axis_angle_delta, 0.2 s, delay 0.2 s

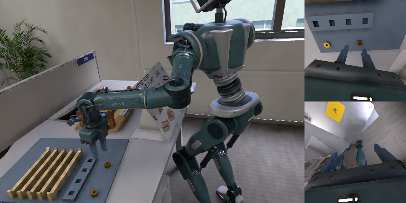R 327 -133 209, 0 0 -100, 0 -100 0, 110. L 60 689 97, 1 -1 -100, 44 -90 1, 40. Base. Camera -602 930 605, 71 -55 -43, -64 -76 -9

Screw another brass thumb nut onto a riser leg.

right position: 0.0 0.0 0.0
left position: -5.5 5.6 -1.7; rotation: 0.00 0.02 1.00 29.2
base: 0.0 0.0 0.0
